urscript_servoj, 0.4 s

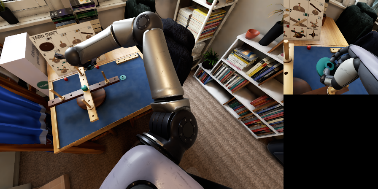R joints 125 37 43 95 73 68 -46, 605 -216 237, 33 14 -93, 37 -93 0, 8, tips 15 24 90, 15 53 92, 5 37 56, -9 35 50. Torso joints 750. Base. Head -52 59. Camera 93 -55 667, 32 -40 -86, -78 -62 0
servoj([2.1895, 0.6419, 0.7467, 1.6567, 1.2679, 1.1863, -0.7984])
rq_move(228)
set_thumb([0.015, 0.024, 0.090])
set_index([0.015, 0.053, 0.092])
set_middle([0.005, 0.037, 0.056])
set_ring([-0.009, 0.035, 0.050])
set_torso([0.750])
set_base([0.000, 0.000, 0.0000])
set_head([-0.9016, 1.0329])

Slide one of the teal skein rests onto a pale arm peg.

servoj([1.9132, 0.4288, 0.8779, 1.0481, 1.4394, 0.8738, -1.3891])
rq_move(255)
set_thumb([0.015, 0.026, 0.089])
set_index([0.016, 0.049, 0.091])
set_middle([0.005, 0.037, 0.057])
set_ring([-0.008, 0.035, 0.050])
set_base([0.000, 0.000, 0.0002])
set_head([-0.9021, 1.0312])
